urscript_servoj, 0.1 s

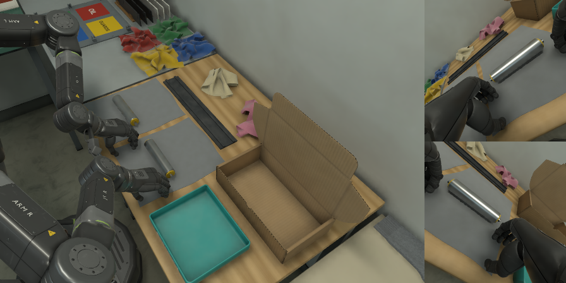R joints 53 67 -97 130 10 -63 88, 337 -242 16, 2 0 -100, 100 0 2, 44, tips 15 17 124, 21 76 125, 4 76 125, -13 77 121, -28 79 110. L joints 72 7 -114 110 28 -89 117, 341 -47 16, 2 0 -100, -100 0 -2, 44, tips 15 -18 124, 21 -76 126, 4 -77 126, -13 -77 121, -28 -79 109. Torso joints 382. Base. Camera 211 -773 841, 36 55 -76, 84 -55 0
servoj([0.9322, 1.1676, -1.6958, 2.2757, 0.1702, -1.1024, 1.5403]) # right
rq_move(138) # right
set_thumb([0.015, 0.017, 0.124]) # right
set_index([0.021, 0.076, 0.125]) # right
set_middle([0.004, 0.076, 0.125]) # right
set_ring([-0.013, 0.077, 0.121]) # right
set_little([-0.028, 0.079, 0.110]) # right
servoj([1.2605, 0.1215, -1.9884, 1.9212, 0.4900, -1.5500, 2.0362]) # left
rq_move(139) # left
set_thumb([0.015, -0.018, 0.124]) # left
set_index([0.021, -0.076, 0.126]) # left
set_middle([0.004, -0.077, 0.126]) # left
set_ring([-0.013, -0.077, 0.121]) # left
set_little([-0.028, -0.079, 0.109]) # left
set_torso([0.382])
set_base([0.000, 0.000, 0.0000])

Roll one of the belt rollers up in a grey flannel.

servoj([0.9271, 1.1640, -1.6975, 2.2698, 0.1614, -1.1009, 1.5455]) # right
rq_move(140) # right
set_thumb([0.015, 0.017, 0.125]) # right
set_index([0.021, 0.077, 0.125]) # right
set_middle([0.004, 0.077, 0.125]) # right
set_little([-0.028, 0.080, 0.110]) # right
servoj([1.2562, 0.1204, -1.9942, 1.9162, 0.4840, -1.5486, 2.0380]) # left
rq_move(138) # left
set_thumb([0.015, -0.017, 0.125]) # left
set_base([0.000, 0.000, 0.0002])
